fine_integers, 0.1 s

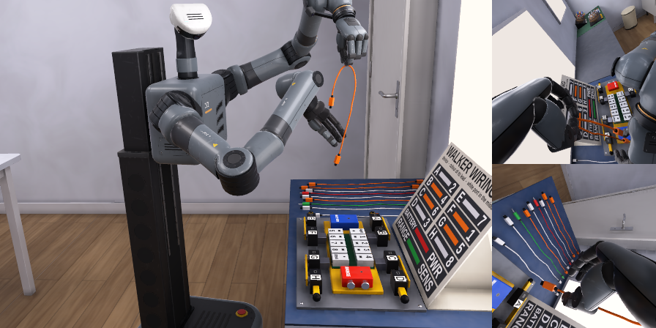R 503 -5 263, 64 -14 -75, 1 99 -17, 30, tips 17 23 123, 26 70 125, 6 70 124, -15 71 121. L 542 -9 484, 1 -1 -100, -53 85 -1, 0, tips 17 -39 108, 24 -50 109, 6 -45 64, -14 -42 56. Base. Camera 609 -1358 623, -26 92 -30, 97 26 -5
50295,-534,26281,-609,24352,-2165,2996,1708,2346,12332,2559,6970,12477,560,7013,12418,-1469,7060,12116,54194,-862,48384,-8705,30140,-181,0,1724,-3914,10815,2419,-5020,10918,560,-4487,6355,-1352,-4241,5647,0,0,0

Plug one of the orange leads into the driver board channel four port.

50376,-452,26274,-606,24347,-2154,2989,1714,2313,12337,2559,6955,12525,560,7020,12414,-1508,7088,12120,53152,-1634,48353,-8691,30182,-187,0,1879,-5016,10133,2320,-3993,10160,560,-4496,6357,-1337,-4205,5675,-1,0,-2
